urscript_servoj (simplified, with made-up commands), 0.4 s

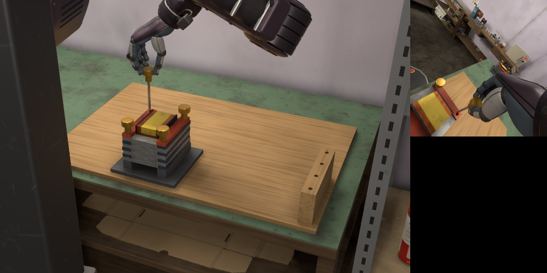R joints 46 36 -61 95 85 -68 -52, 438 -47 208, -1 0 -100, -10 99 1, 18, tips 13 23 104, 17 53 106, 3 54 105, -10 48 102, -23 49 92. Torso joints 854. Base. Camera -607 -414 700, 84 19 -51, 23 -97 1
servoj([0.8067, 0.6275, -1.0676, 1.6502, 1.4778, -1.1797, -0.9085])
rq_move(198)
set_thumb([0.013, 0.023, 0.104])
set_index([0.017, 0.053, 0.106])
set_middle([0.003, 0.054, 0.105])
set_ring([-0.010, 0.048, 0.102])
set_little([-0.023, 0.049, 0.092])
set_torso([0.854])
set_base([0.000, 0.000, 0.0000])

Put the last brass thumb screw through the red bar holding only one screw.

servoj([0.8080, 0.6168, -1.0674, 1.6213, 1.4807, -1.1787, -0.9296])
rq_move(244)
set_thumb([0.014, 0.034, 0.101])
set_index([0.017, 0.044, 0.103])
set_middle([0.003, 0.051, 0.104])
set_ring([-0.010, 0.047, 0.102])
set_base([0.000, 0.000, -0.0002])
